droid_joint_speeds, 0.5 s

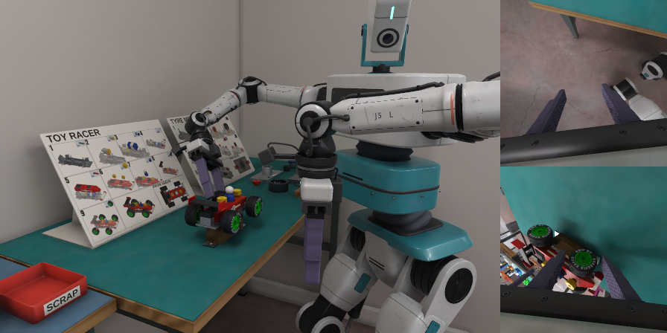R joints 105 60 -122 98 -40 54 54, 455 -182 72, -2 68 -73, -67 -55 -50, 73. L joints 106 55 -108 113 96 -82 26, 422 250 72, 0 0 -100, -50 -87 0, 73. Torso joints 301. Base. Camera 765 764 392, -39 -89 -22, -92 40 1

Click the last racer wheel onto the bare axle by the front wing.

[0.55, -0.11, -0.08, 0.13, -0.13, 0.32, 0.62, 0.43, 0.00, 0.00, 0.00, -0.01, 0.00, 0.00, -0.01, 0.43, -0.001, 0.000, 0.000, 0.000]
